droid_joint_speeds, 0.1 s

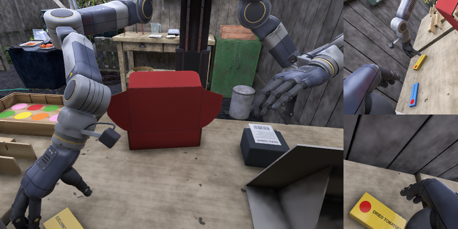R joints 19 79 -104 53 52 -59 79, 685 -174 78, 0 2 -100, 89 -46 -1, 96, tips 15 -10 124, 21 103 125, 4 103 125, -13 103 122, -27 99 105. L joints 90 49 -73 108 98 -71 -58, 436 249 216, 34 -27 -90, -43 81 -40, 96, tips 15 13 123, 21 -106 124, 4 -107 126, -13 -107 121, -28 -104 102. Torso joints 587. Base. Camera 890 87 445, -86 -16 -49, -20 98 2

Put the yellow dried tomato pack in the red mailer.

[-0.16, -0.02, 0.03, -0.23, 0.05, -0.02, -0.05, 0.00, 0.000, 0.000, 0.000, 0.000, 0.000, 0.000, 0.000, 0.000, 0.000, 0.000, 0.000, 0.000, 0.000, 0.000, 0.000, 0.01, 0.00, 0.00, 0.03, -0.01, 0.00, 0.02, 0.00, 0.000, 0.000, 0.000, 0.000, 0.000, 0.000, 0.000, 0.000, 0.000, 0.000, 0.000, 0.000, 0.000, 0.000, 0.000, 0.000, 0.000, 0.000, 0.00]
